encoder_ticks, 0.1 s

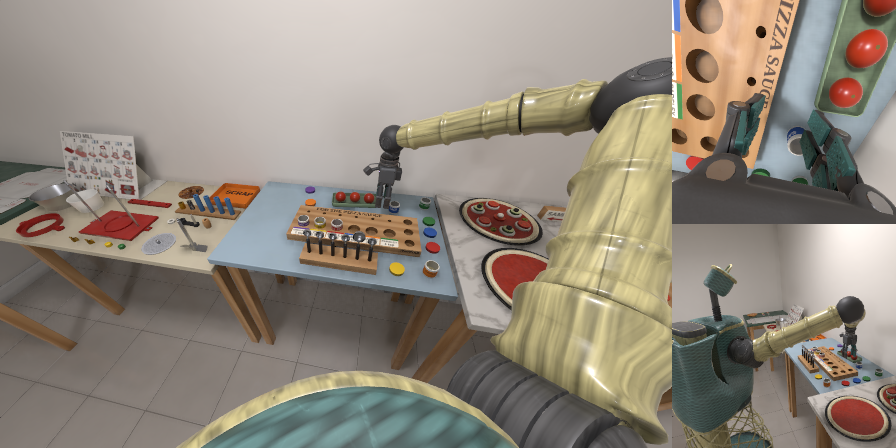R joints 142 55 23 101 -66 -66 -32, 709 -493 89, 0 1 -100, 82 -57 0, 58. Torso joints 554. Base. Head -24 41. Camera 127 -36 591, 69 -31 -66, -41 -91 0
3658,2679,2304,3194,1302,1299,1684,58,554,0,0,2048,1774,2518

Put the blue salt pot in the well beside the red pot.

3661,2701,2289,3154,1297,1287,1633,58,555,0,0,2048,1775,2517
